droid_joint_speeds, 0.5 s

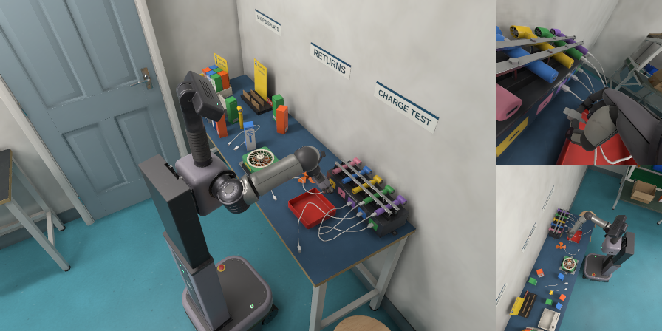R joints 109 20 37 91 83 79 -3, 537 -191 79, 34 -9 -94, -22 -98 1, 6, tips 14 26 91, 15 50 92, 6 38 53, -8 36 47. Torso joints 772. Base. Camera -311 -869 1260, 39 61 -69, 79 -60 -9

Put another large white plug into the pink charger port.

[-0.24, -0.07, -0.03, -0.39, -0.03, -0.14, -0.15, 1.00, 0.000, 0.000, 0.000, 0.000, 0.000, 0.000, 0.000, 0.000, 0.000, 0.000, 0.000, 0.000, 0.000, 0.000, 0.000, 0.000]
